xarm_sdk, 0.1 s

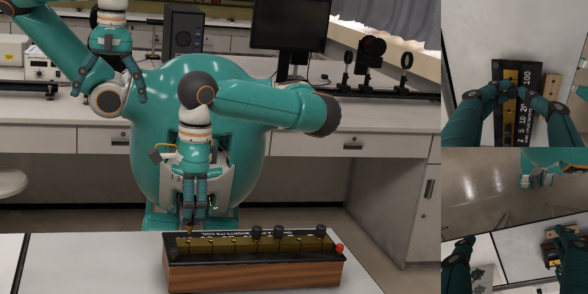R 308 -209 293, 0 0 -100, 0 100 0, 126, tips 0 -75 146, 12 74 147, -12 74 147. L 567 -16 138, 3 2 -100, -98 -17 -3, 9, tips 0 13 144, 12 -12 146, -12 -14 146. Base. Camera 1522 -33 603, -94 6 -32, 3 100 9
right.set_servo_cartesian([308.2, -208.6, 292.9, -180.0, 0.0, 180.0])
right.set_gripper_position(850)
right.move_thumb(0.0, -74.9, 145.6)
right.move_index(11.5, 73.6, 146.7)
right.move_middle(-11.5, 73.6, 146.7)
left.set_servo_cartesian([567.2, -16.4, 138.5, -178.0, 0.5, -80.1])
left.set_gripper_position(59)
left.move_thumb(0.0, 12.6, 143.9)
left.move_index(11.5, -12.4, 145.8)
left.move_middle(-11.5, -14.2, 145.6)
base.move(0.0, 0.0, 0.0)

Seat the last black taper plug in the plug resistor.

right.set_servo_cartesian([308.0, -208.5, 293.0, -180.0, 0.0, 180.0])
left.set_servo_cartesian([574.3, -17.1, 132.5, -177.6, 0.5, -80.2])
left.set_gripper_position(0)
left.move_thumb(0.0, -4.4, 135.9)
left.move_index(11.5, 1.5, 139.8)
left.move_middle(-11.5, 0.6, 139.8)
